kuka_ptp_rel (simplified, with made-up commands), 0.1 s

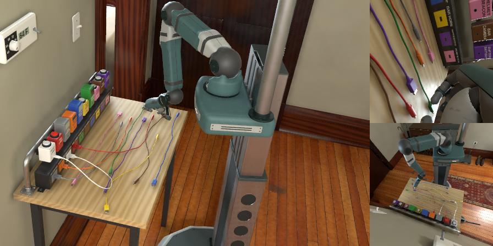R joints 55 72 124 -65 -47, 303 -363 57, -18 -53 -83, 94 -33 1, 12, tips 17 28 106, 17 66 108, 7 43 74. Torso joints 856. Base. Camera 364 1462 1216, -10 -83 -55, -99 4 11

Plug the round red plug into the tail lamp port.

PTP_REL {A1 0.40, A2 0.70, A3 -1.92, A4 1.46, A5 0.12}
